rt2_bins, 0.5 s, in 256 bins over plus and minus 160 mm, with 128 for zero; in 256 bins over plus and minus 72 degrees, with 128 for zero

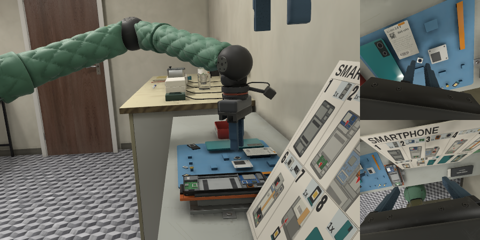R 772 -298 1176, 0 0 -100, 0 -100 0, 110. L 809 121 898, 0 -1 -100, -55 -83 0, 24. Camera 643 -675 1147, 3 98 -22, 100 -4 -6

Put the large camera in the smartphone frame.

0 128 128 128 128 128 128 0 128 127 107 129 128 127 199
